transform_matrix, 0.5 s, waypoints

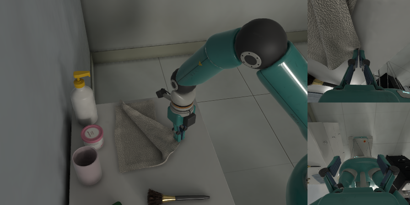R 437 24 1087, 0 0 -100, 0 -100 0, 96. L 339 499 800, 1 1 -100, 47 -88 0, 3. Camera -291 675 1584, 71 -11 -70, -16 -99 -1
right matrix: 1.000 0.001 0.000 0.437 0.001 -1.000 0.001 0.024 0.000 -0.001 -1.000 1.087; gripper: 0.096
left matrix: 0.884 0.467 0.005 0.339 0.467 -0.884 0.008 0.499 0.008 -0.005 -1.000 0.800; gripper: 0.003

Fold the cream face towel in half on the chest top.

right matrix: 1.000 0.001 0.000 0.438 0.001 -1.000 0.000 0.025 0.000 0.000 -1.000 1.087
left matrix: 0.884 0.468 0.001 0.333 0.468 -0.884 0.005 0.511 0.003 -0.004 -1.000 0.836; gripper: 0.000
